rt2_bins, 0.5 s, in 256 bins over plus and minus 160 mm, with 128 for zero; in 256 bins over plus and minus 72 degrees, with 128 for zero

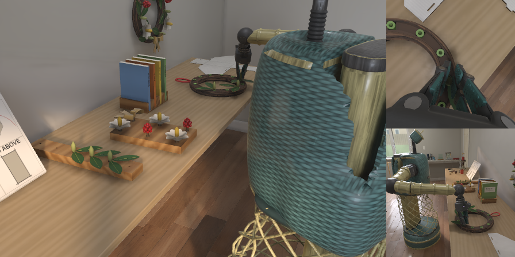R 796 -652 68, 24 -23 -94, -70 -72 0, 13. Base. Camera -456 965 684, 64 -64 -43, -70 -71 2

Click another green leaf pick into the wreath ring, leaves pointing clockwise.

0 127 128 135 128 128 127 169 128 128 128
